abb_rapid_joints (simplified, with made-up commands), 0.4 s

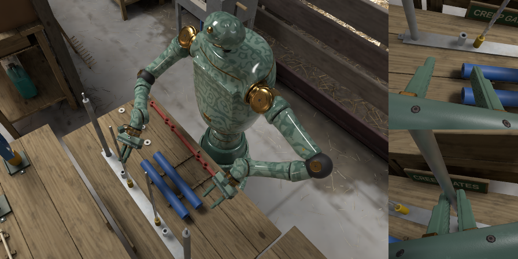R joints 51 24 -58 98 35 -65 -123, 607 -45 263, 74 34 -57, 42 -91 0, 12. L joints 44 85 -83 135 3 -54 -73, 408 331 227, 78 -8 -62, -10 -100 0, 52. Torso joints 329. Base. Camera 779 697 1443, -36 -46 -81, -79 61 1
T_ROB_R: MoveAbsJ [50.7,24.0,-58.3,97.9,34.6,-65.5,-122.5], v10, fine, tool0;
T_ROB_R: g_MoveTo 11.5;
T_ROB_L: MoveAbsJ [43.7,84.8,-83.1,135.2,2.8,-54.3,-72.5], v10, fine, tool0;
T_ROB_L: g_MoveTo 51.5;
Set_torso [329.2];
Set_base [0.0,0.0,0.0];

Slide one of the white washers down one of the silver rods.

T_ROB_R: MoveAbsJ [50.5,24.2,-58.3,98.1,34.6,-65.5,-122.4], v10, fine, tool0;
T_ROB_R: g_MoveTo 55.7;
Set_base [-0.1,0.0,0.0];
